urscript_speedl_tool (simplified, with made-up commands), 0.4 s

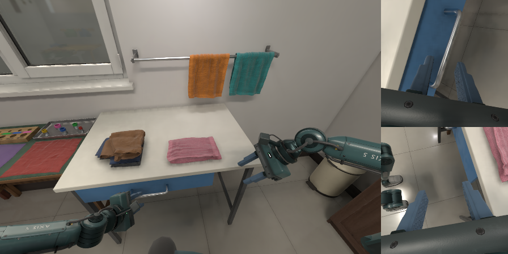R 182 422 311, -61 79 11, -7 -18 98, 53. L -203 589 303, 27 64 71, 22 68 -70, 33. Base. Camera 1338, 0 60 80, 100 0 0

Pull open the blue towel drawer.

right: speedl(in_tool([0.003, 0.012, 0.013, -0.05, -0.04, -0.24]), a=5)
right: rq_move(126)
left: speedl(in_tool([-0.030, 0.010, 0.037, 0.16, 0.00, 0.31]), a=5)
left: rq_move(179)
set_base([0.000, 0.000, 0.000])
